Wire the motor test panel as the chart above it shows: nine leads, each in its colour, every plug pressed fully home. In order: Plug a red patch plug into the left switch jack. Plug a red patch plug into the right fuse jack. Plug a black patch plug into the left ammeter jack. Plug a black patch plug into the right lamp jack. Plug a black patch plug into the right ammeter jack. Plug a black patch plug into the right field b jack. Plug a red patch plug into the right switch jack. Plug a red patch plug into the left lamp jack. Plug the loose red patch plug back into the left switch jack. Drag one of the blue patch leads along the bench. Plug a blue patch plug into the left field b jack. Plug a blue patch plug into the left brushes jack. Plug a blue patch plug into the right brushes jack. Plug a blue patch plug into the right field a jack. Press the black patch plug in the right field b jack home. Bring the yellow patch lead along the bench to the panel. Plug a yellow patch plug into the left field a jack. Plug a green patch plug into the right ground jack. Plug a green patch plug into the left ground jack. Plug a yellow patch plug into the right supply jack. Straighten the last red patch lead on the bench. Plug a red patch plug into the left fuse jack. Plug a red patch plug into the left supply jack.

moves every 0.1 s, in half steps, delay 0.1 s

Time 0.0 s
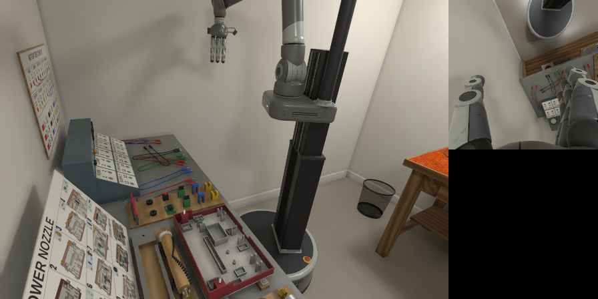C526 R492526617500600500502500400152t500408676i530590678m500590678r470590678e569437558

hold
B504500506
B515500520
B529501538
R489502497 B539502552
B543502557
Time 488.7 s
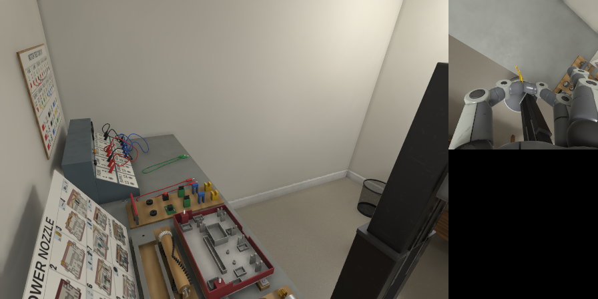C526 R602548244480597485417491554000t500490659i530595677m500507663r470594676e652436335

B471500499
B466500498
B461500498
B456500498
B451500498
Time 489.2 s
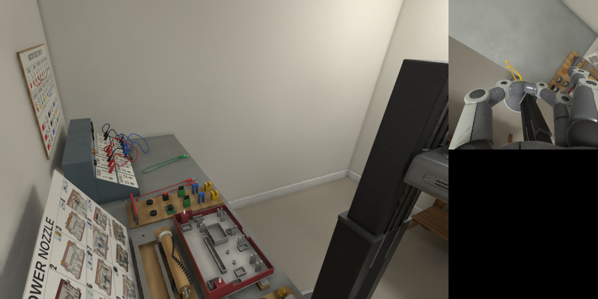C526 R593548260480597485417491555000t500490659i530595677m500507663r470594676e644436350

B447500498
B443500497
B439500497
B437500497
B434500497
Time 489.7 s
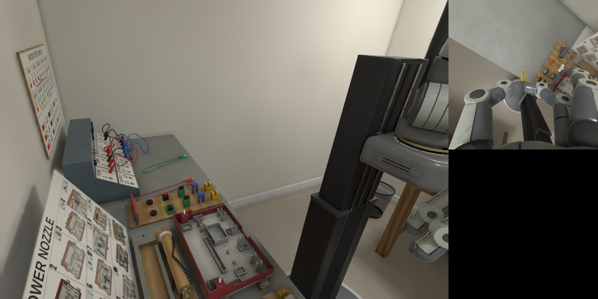C526 R576547289480597485417491556000t500490659i530595677m500507663r470594676e629436376

B432500497
B430500497
B429500496
B428501496
B428501497
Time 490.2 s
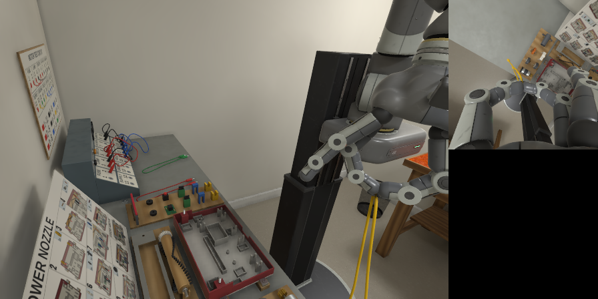C526 R557547324479597485418491557000t500490659i530595677m500507663r470594676e611436410

B429500499
B430500499
B430500497
B432500497
B435500497
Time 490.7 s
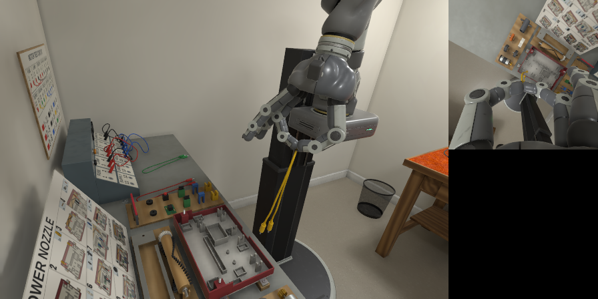C526 R538547359479597485419491557000t500490659i530595677m500507663r470594676e592436446

B437500496
B440500497
B444500497
B448500498
B453500498
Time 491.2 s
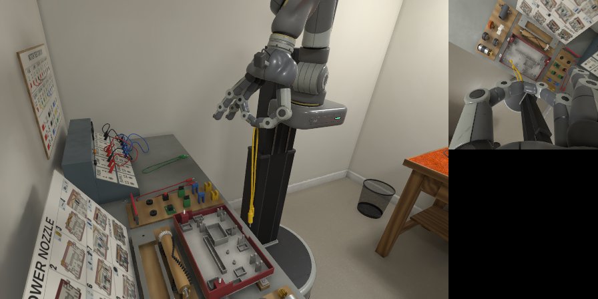C526 R521547390479597485419492558000t500490659i530595677m500507663r470594676e577436477

B457500498
B462500498
B467500498
B473500499
B478500499
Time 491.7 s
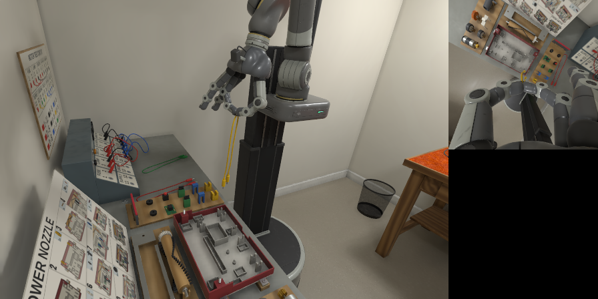C526 R511547410479597485420492559000t500490659i530595677m500507663r470594676e566436498

B484500499
B490500500
hold
B499500497
B500500489
